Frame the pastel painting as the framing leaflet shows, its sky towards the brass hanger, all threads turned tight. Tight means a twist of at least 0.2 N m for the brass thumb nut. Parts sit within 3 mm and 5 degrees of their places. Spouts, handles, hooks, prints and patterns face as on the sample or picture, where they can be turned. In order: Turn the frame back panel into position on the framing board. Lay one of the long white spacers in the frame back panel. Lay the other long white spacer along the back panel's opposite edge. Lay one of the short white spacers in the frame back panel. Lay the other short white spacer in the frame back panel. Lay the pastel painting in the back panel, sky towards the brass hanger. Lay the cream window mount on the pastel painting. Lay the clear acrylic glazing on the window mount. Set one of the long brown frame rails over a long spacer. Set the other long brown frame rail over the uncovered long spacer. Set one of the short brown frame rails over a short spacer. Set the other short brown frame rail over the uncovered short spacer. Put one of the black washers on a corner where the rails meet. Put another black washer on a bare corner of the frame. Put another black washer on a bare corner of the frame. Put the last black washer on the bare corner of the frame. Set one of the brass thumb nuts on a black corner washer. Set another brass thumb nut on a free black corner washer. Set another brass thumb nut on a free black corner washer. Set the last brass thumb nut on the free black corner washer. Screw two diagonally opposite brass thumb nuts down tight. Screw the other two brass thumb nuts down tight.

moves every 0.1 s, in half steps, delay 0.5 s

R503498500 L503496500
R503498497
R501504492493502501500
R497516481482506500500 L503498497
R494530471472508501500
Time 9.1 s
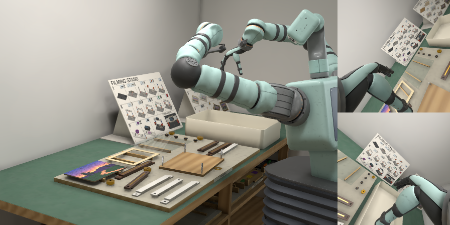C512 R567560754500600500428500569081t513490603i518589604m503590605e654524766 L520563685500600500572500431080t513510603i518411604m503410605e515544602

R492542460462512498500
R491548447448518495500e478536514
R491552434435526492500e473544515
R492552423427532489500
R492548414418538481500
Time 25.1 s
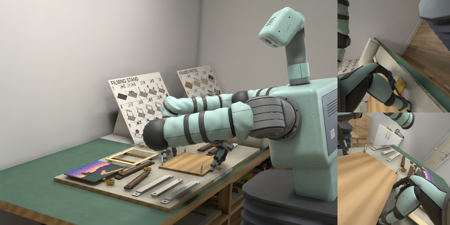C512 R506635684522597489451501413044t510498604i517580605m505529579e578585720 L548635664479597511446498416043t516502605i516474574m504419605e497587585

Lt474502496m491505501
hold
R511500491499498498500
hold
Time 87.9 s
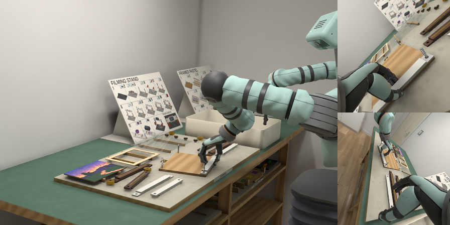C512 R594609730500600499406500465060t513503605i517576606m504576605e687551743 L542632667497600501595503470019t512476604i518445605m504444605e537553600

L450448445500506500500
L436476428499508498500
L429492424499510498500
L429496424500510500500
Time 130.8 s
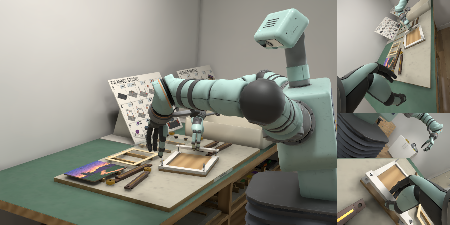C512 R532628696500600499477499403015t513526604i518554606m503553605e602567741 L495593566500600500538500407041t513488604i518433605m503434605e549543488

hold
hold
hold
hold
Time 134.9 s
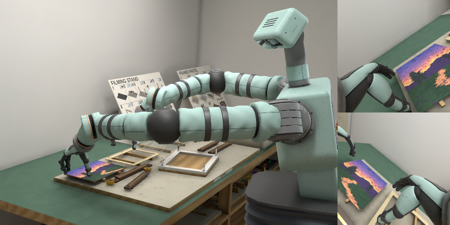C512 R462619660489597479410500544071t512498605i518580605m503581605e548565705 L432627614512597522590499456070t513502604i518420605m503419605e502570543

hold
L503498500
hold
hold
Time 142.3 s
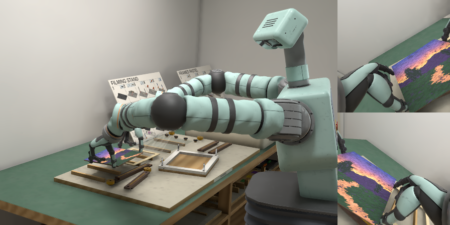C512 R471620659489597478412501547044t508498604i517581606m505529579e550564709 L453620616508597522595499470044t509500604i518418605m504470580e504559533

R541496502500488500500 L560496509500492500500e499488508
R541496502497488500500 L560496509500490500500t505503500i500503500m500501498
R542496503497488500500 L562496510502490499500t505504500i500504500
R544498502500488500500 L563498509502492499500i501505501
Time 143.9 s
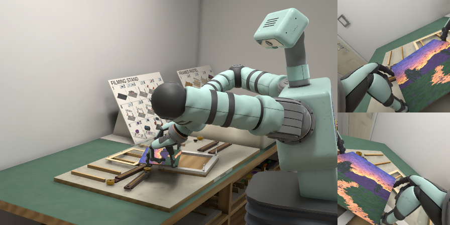C512 R503620666496597476402501520045t508498604i518582605m505529579e572561729 L498620619501597525600499498044t508502604i516420606m504471578e503554539

B498498495
B493493481
B486486463
B481481450
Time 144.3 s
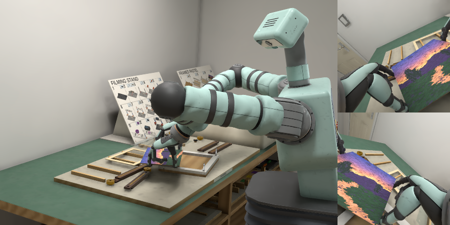C512 R504620666496597476402501520045t508498604i518582605m505529579e573560730 L499620619501597524600499499044t508502604i516420606m504471578e503554540

B479479446
B481481452
B486486465
L495500497 B494494483
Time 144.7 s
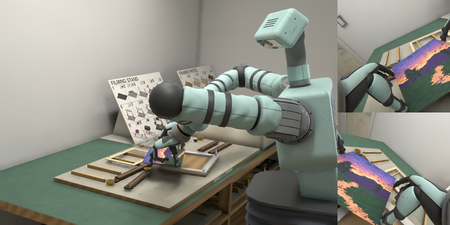C512 R508621671496597477403501524045t508498604i518582605m505529579e577560732 L501621624503597525600499494044t508502604i516420606m504471578e503553544

R490500485499498498500
hold
hold
hold
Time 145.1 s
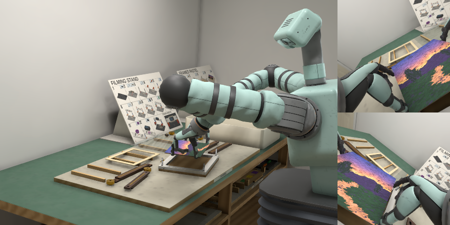C512 R533620693491597477408501538045t508498604i518582605m505529579e609560741 L519620648505597523598500480044t508502604i516420606m504471578e506553567

hold
hold
hold
hold
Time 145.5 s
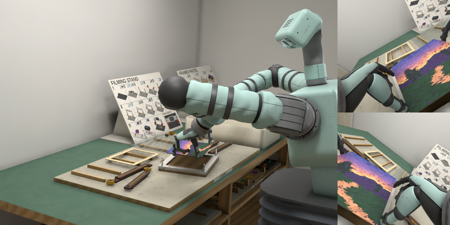C512 R533621694492597477408502539045t508498604i518582605m505529579e614561742 L518621649507597524598499478044t508502604i516420606m504471578e507554571

R501514492 L504514502
R501530492 L504528502
R501524492 L504524502
R501510492 L505510503
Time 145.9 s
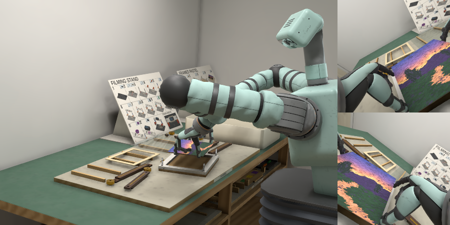C512 R534620694491597477408501539045t508498604i518582605m505529579e615561742 L520620650506597524598499478044t508502604i516420606m504471578e507553571

R501502492 L504502505
R501500492 L503500503
hold
hold
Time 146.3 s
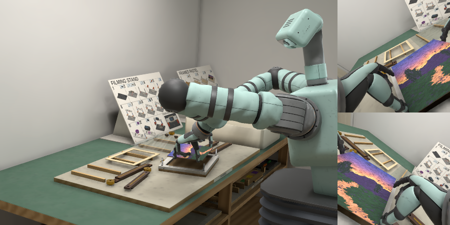C512 R534625694492597477408501539045t508498604i518582605m505529579e614563742 L519624649506597524598499478044t508502604i516420606m504471578e507556572

hold
hold
hold
R503506492 L504504505500502500500
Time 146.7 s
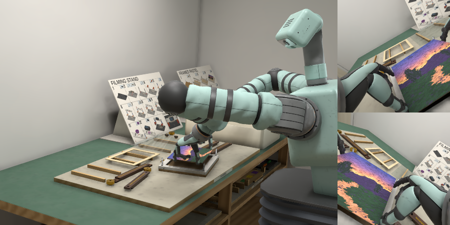C512 R534626694492597477408501539045t508498604i518582605m505529579e614564742 L519626649506597523598499478044t508502604i516420606m504471578e507558572

R503514492497500500500 L504512505499502498500
R503514492 L504514505
R502510493 L503510503
hold
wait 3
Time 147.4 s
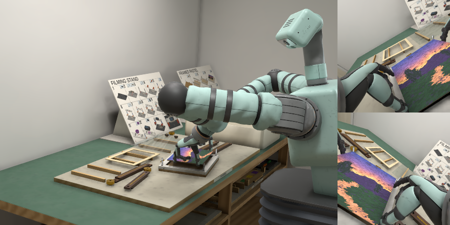C512 R534628694492597476408502540045t508498604i518582605m505529579e614566742 L520628649507597523597498478044t508502604i516420606m504471578e507559572

hold
R499496493
R498496494 L500496503500502500500
R497496497500496500500 L499496498500504500500
R501496502500494500500 L500496494502506499500
R504494505500494500500 L501494492
R505494506t504501501i498497501 L499494490500504500500t504500500i502497499
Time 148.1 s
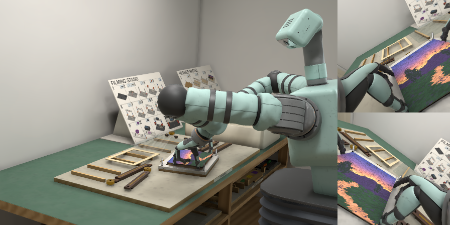C512 R534630694492597476408502540045t508498604i518582605m505529579e614567742 L519629649507597523597498477043t508502604i516420606m504471578e507560573

R507496508500498500500t504502501i496497501 L499496490t503501499i502497499
R507496508t501501501 L498498489t500500499i500497499
R504496505t499500500i499501500 Lt499500500i499500500
Ri501502500
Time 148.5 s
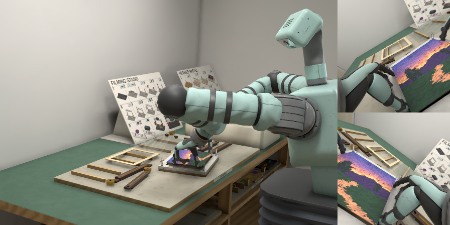C512 R534630694493597476408502538045t511497604i519582605m505529579e614567743 L519629649508597522597498475044t511502605i517420606m504471578e507560571

hold
R502492499 L502492499t499500500
R502476499 L502476499
R492456499 L493458501
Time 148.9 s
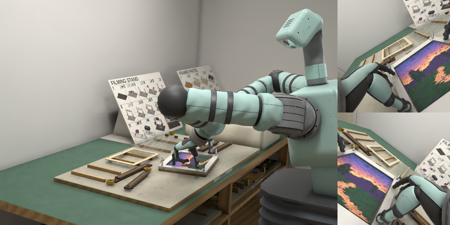C512 R535629696493597476407503536043t515498605i517579606m505529579e616566743 L518629647508597522596498474045t514502604i519418605m504471578e507560568

R469442503500504500500 L470446505500504500500
R444444506500508500500 L445446510500506500500
R420464508501510502500 L421464515501508502500
R406484510501512502500 L408486518501508502500
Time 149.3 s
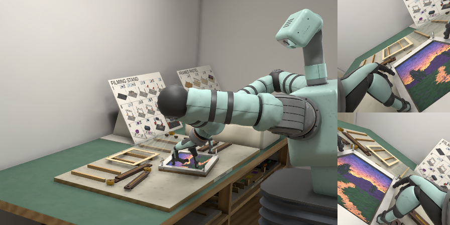C512 R535628696493597476407503536045t513498605i517581606m505529579e616566743 L518628646508597522596498474044t513502605i518419605m504471578e507560568

R401494511501514502500 L405496518503508500500
R403496512503514503500 L405496518503510500500
R404498511503512503500 L405496518501510502500e498510513
R407502511501512504500 L406496520501508502500
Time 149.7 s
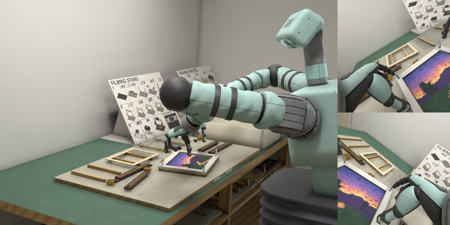C512 R526618698492597476408503540045t513498605i517581606m505529579e612560742 L509618648509597522596498470044t513502604i518419605m504471578e508554563

R417522511501512504500 L406498520501508502500
R434542509501510502500 L408506518503508503500
R463544506501506502500 L419524516503508503500
R489538502e484522482 L438540514500506503500
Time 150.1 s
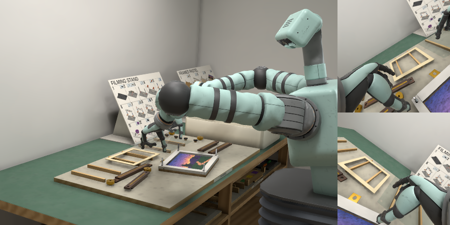C512 R503617700490597477413502549045t513498605i517581606m505529579e597562734 L488617653511597522593498464044t513502604i518419605m504471578e508556561

R501520502 L468544509500504503500
L493536504
R504496499 L503518500
hold
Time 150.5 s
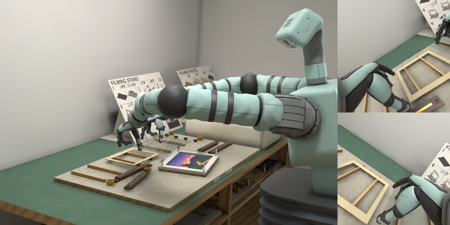C512 R486623702488597478416502555045t513498605i517581606m505529579e584568722 L467618657512597522591499458044t513502604i518419605m504471578e507559566

hold
L503498500
hold
hold
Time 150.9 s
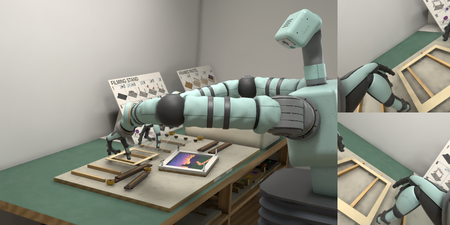C512 R486627703487597479417501555045t513498605i517581606m505529579e582570720 L460627658512597522589499455044t513502604i518419605m504471578e506566572

R504498499 L503498500
R504508499 L503508500
R503520500 L503520500
R503524500 L503524500
R503522497 L504522502499498498500
R500512494500502500500 L507512505
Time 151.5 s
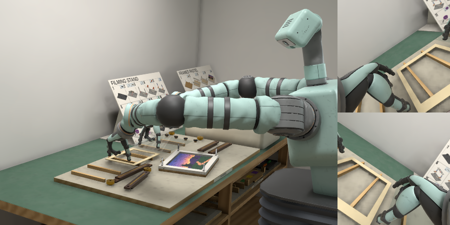C512 R486627703487597479417501555045t513498605i517581606m505529579e582570720 L460627658511597522589499455044t513502604i518419605m504471578e506567572

R498502491500504500500 L508502509500498500500
R498496489 L508496509500496500500
R498496489500502500500 L508496509t502500500e502496517
Rt504499500 L508496506
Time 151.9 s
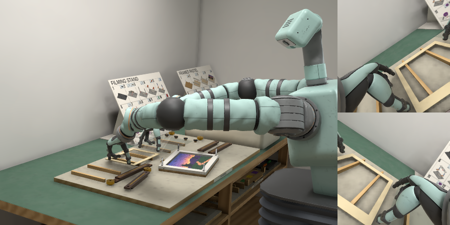C512 R486631703487597479417501555045t513498605i517581606m505529579e582573719 L460631659512597522589499455044t513502604i518419605m504471578e506569573

Rt504499500i503500500 Lt504499501i502500500
Ri504501500 L507496505t504498501i503500500
Ri504502499 Lt504497501i504499500
Rt504500500 Lt504498500
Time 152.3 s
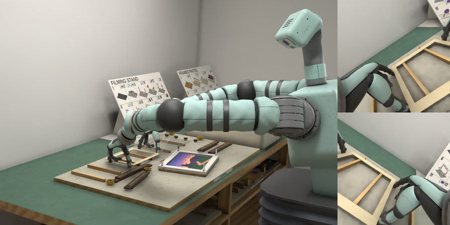C512 R485633701487597479418501557044t510498605i517581605m505529579e581574718 L461633660512597521590498457044t510502604i517419605m504471578e506570574

Lt503500500
hold
hold
R500484494 L507484505
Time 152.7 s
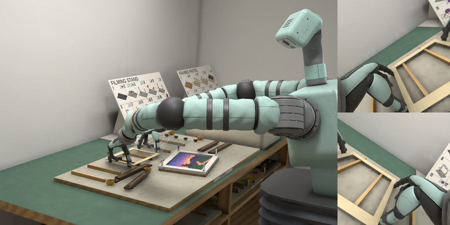C512 R485633701487597479418501557045t509498604i517581605m505529579e580574717 L461633660512597521591498458044t508501604i517419605m504471578e506569575

R503468495 L510468505
R512446492500498500500 L520446502500500500500
R525432489500496500500 L534434497500498500500
R538446489500494500500 L550446497500496500500
R548472488498492501500 L561470495500496500500
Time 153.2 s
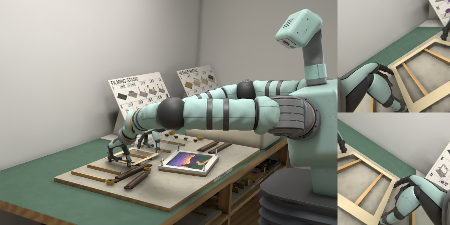C512 R485633701487597479418501558044t509498604i517582604m505529579e580574717 L461633660512597521591498458044t508501604i518417605m504471578e506569575

R551488488497492500500 L566486494502496499500
R551494488499492498500e528488526 L567494492500494497500
R554496486499492498500e529488525 L569496491499494498500
R556496486499492498500e532492525 L572496491500494500500
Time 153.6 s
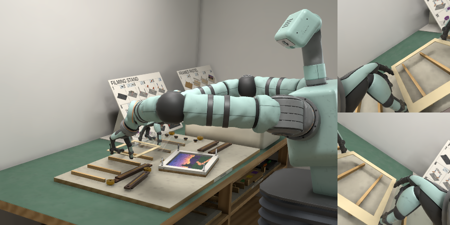C512 R487624701487597480418501557044t509499604i517582604m505529579e583568720 L464624660511597521591498459044t508501604i518417605m504471578e506563572

R559496486500490500500e532494525 L574496492502494499500
R559498486500490500500 L576496490500494497500
R559498486499490498500 L576498490499494498500
R559496486499490498500 L576496490499494498500
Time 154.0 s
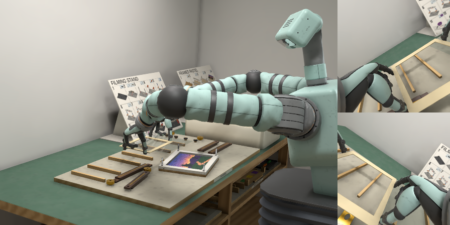C512 R497621699488597479415501553044t509499604i517583604m505529579e590565728 L476621658510597522593498464044t507501604i518417605m504471578e507559567

R561496485499492498500 L577496489499494498500e500488513
R561496485499492498500 L577498489499494498500e500490518
R561498485499490498500 L576498490500494500500e501488526
R558502485499490498500 L572500491500494500500e499494527
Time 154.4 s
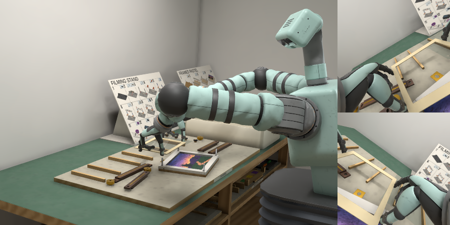C512 R510621697489597478412501548044t509499604i517583604m505529579e598563734 L491620655509597523595498469044t507500604i518417605m504471578e507557565

R544516486499492498500 L557514493499496498500e499508530
R529528488 L541528496499498498500
R516524491499496498500 L523524499
R505512493 L510512502
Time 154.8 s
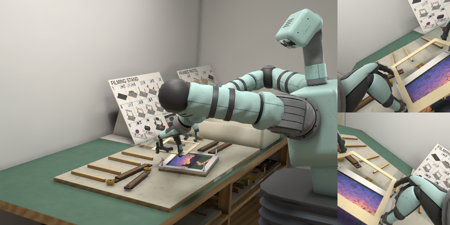C512 R523621696491597478410501543044t508499604i517583604m505529579e607561739 L507620652508597523597498475044t507500604i518417605m504471578e507555567

R502504493 L504504502
R502502493 L504500502
hold
R502498493
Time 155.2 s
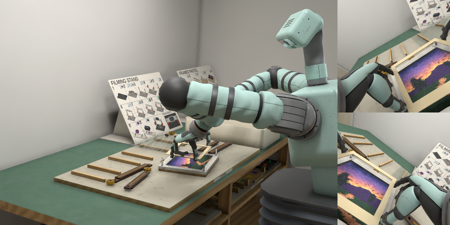C512 R532624694492597477408502539044t508499604i517583604m505529579e613563742 L518624650507597523598498479044t507500604i517417605m504471578e507556572

L503498503
hold
hold
hold
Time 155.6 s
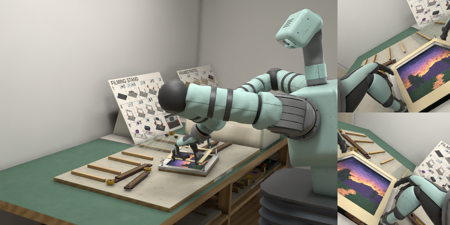C512 R533627694493597477408502538044t508499604i517583604m505529579e613564742 L519626650508597523598497479044t507500604i517417605m504471578e507557573

R501504492499498498500 L504504502500500497500
R499512493498498494500 L503514500500500494500
R499514493 L501514502
R501510492 L501508502
L504502502
hold
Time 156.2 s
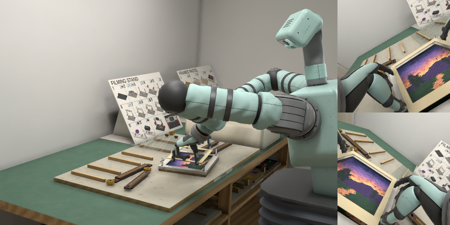C512 R533627694493597477408503538044t508499604i517583604m505529579e613564742 L519627650508597522598497479044t507500604i517417605m504471578e507557573

hold
hold
hold
L503496503499502498500
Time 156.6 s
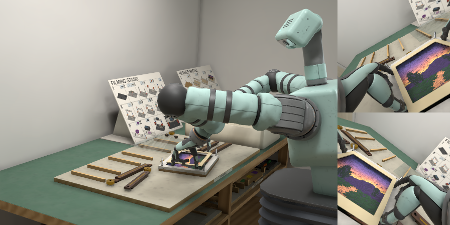C512 R533630694496597476408505538044t508499604i517583604m505529579e612566742 L519630649510597522598495480044t507500604i517417605m504471578e507559572

R500496494497498500500
R502496499497496500500 L503494500502504499500
R503496503500494500500 L502494496502506499500
R504496505500494500500 L501496492500506500500t506502500i500503500
R505496506t504499500i500497501 L499496490t505503500i500504500
R507496508500498500500t503499500i498497501 L498496489500504500500t504502500i499504500
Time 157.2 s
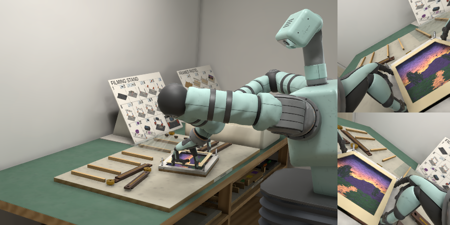C512 R533630694496597476408505538044t508499604i517583604m505529579e612566742 L519630649510597522598494479044t507500604i517417605m504471578e507559572

R505496509t501499500 L498496489500502500500t501501500
R504498505t499500500 Lt499499500i500499500
Ri500501500
hold
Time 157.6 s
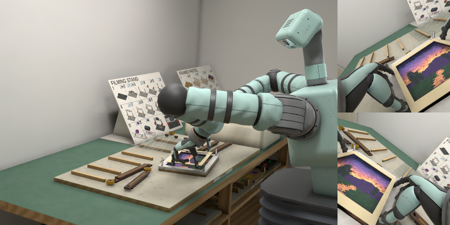C512 R533630695497597475407506535045t512498604i519583604m505529579e613565742 L519629648512597522597494477044t511501604i518418605m504471578e507559570

R502492499 L502492499i500499500
R502474499 L501474502
R499456508 L497456508
R493444532501504502500 L484444530501504502500
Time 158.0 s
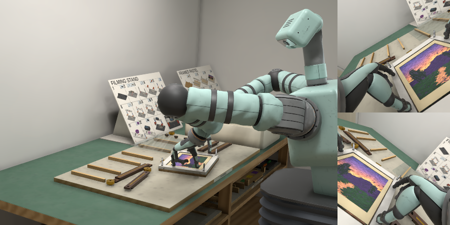C512 R534630697497597475406506534044t514497604i517580605m505529579e615565743 L518629647512597522597494475044t514503604i518421605m504471578e507559568

R486442554501508502500 L470444554501508502500
R480462578500510503500 L459464575501508502500
R476484592500510503500 L452486586501508502500
R474496596501510502500 L451496590503510503500
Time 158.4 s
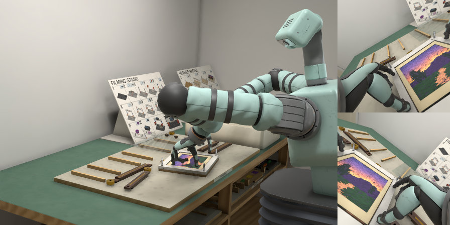C512 R534628697497597475406506534044t513498604i517581605m505529579e615564743 L518627647512597521597493475044t513502604i518420605m504471578e507558568

R474498596501512502500 L449498588503510503500
R476496595503512503500 L448498587503510503500
R477496593503512503500 L451498587504510505500e514524572
R476496595503512503500 L451498587504510505500
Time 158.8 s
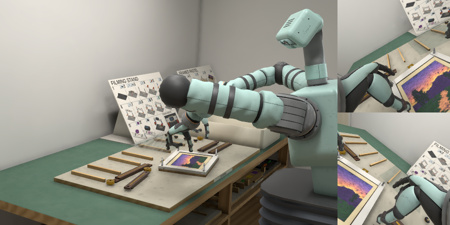C512 R531617708495597475408505539044t513498604i517581605m505529579e620558744 L512617658512597521596494471044t513502604i518419605m504471578e507553573

R476502592503512503500 L451504584504510505500
R478524579503510503500 L454524576504510505500
R482542562503508503500 L464542562
R490544532 L480546533503504503500
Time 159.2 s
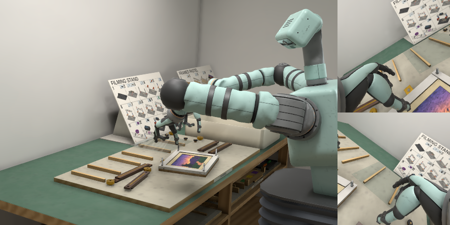C512 R524617730492597476411504546044t513498604i517581605m505529579e621559744 L500617678513597521593495464044t513502604i518419605m504471578e509558587

R498536507503502500500e482518494 L494538508
R502518496 L500520497
L502504496
hold
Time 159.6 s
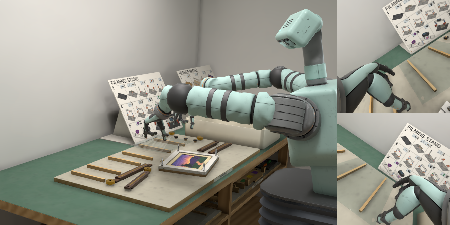C512 R519620750488597478415502553044t513498604i517581605m505529579e618563744 L489619697513597521590498457044t513502604i518419605m504471578e514564603

hold
R500498497
hold
hold
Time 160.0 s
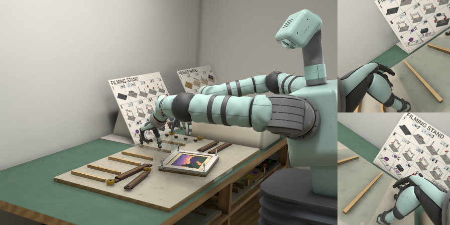C512 R517628755487597479417501555044t513498604i517581605m505529579e615567743 L486627702512597522589499455044t513502604i518419605m504471578e517571609

hold
hold
L502496496
R500496494 L500496494
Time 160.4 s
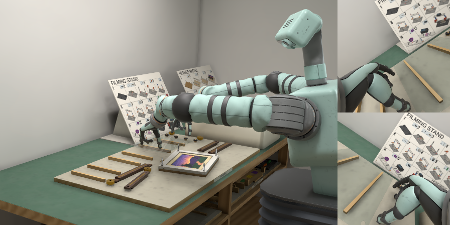C512 R518628755487597479417501555044t513498604i517581605m505529579e615567743 L486628702512597522589499455044t513502604i518419605m504471578e517571609

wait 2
L502498496
R499504496 L500506494
R499514496498500501500 L499516493
R500518494 L500520494
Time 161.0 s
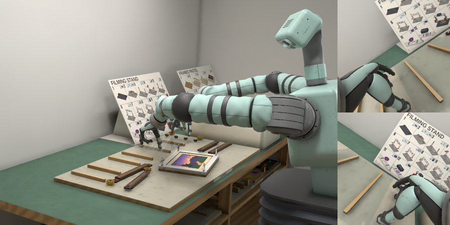C512 R517628755487597479417501555044t513498604i517581605m505529579e615567743 L486628702512597522589499455044t513502604i518419605m504471578e517571609

R500518494 L502518496
R499514493500502500500 L506512500500498500500
R497506490 L507506505
R497500487502502499500 L508500506500498500500
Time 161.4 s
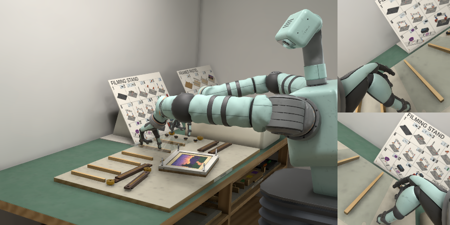C512 R517629755487597479417501555044t513498604i517581605m505529579e614568743 L486628701512597522589499455044t513502604i518419605m504471578e517572608

R497496487 L507498505
R495496488500502500500 L507496505500498500500
R495498488t502501500i502499500 L508496506
Rt502502501i504499501 Lt502498501i502500501
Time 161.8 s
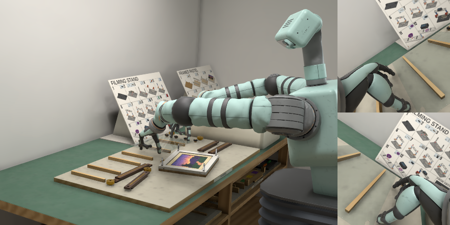C512 R517633754487597478417501556044t513498604i517581605m505529579e614570742 L486633701512597522590499456044t513502604i518419605m504471578e517574609

Rt502503501i504498501 Lt502497501i503501501
Rt502504501 L507498502500500500500t502496501
Rt502502500i504498500 Li503502500
hold
